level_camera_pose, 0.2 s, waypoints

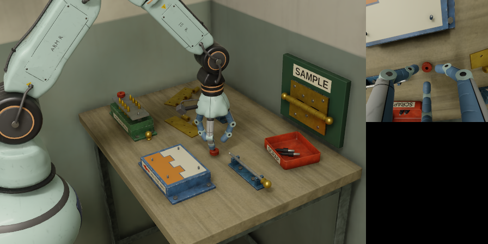R 43 677 1101, -1 100 0, 23 0 97, 40, tips 0 -28 146, 24 14 146, -24 14 146. Base. Camera 728, -3 49 87, 100 6 0
R511669525499600500523500597040t500500500i500500500m500500500 B500500500

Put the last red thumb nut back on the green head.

R511671525499600500523500597039i500499500
